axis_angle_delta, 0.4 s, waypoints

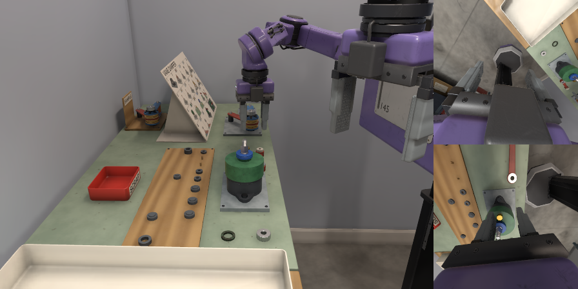R 403 -217 164, 1 0 -100, -100 9 -1, 46. L 374 282 333, 0 0 -100, 38 -92 0, 94. Base. Camera 616 648 500, -11 -91 -41, -99 14 -3

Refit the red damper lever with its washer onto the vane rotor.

right position: -3.5 -5.3 -11.0; rotation: 0.00 0.06 -1.00 8.9
left position: 0.0 0.0 0.0; rotation: 1.00 -0.10 0.02 0.1
